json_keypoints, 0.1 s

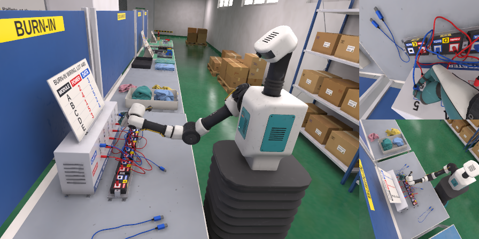R 637 -478 1025, 64 -77 -2, -2 1 -100, 0, tips 16 36 124, 16 57 126, 7 45 62, -10 43 55, -22 42 51. Base. Camera 402 738 1619, -9 -89 -44, -100 6 8
{"arm": {"points": [559.4, -386.3, 1026.6, 636.8, -478.2, 1034.7, 636.4, -478.1, 1014.4], "thumb": [15.9, 35.6, 124.4], "index": [15.8, 57.0, 126.3], "middle": [6.5, 44.8, 61.8], "ring": [-10.0, 43.3, 55.5], "little": [-22.0, 42.1, 50.6]}, "base": [0.0, 0.0, 0.000]}

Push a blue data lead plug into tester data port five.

{"arm": {"points": [565.4, -387.5, 1032.5, 643.1, -479.5, 1034.5, 641.5, -479.2, 1014.6], "thumb": [17.6, 50.7, 119.1], "index": [19.0, 40.1, 119.8], "ring": [-10.6, 43.2, 55.6], "little": [-21.6, 42.1, 50.7]}, "base": [0.0, -0.1, 0.000]}
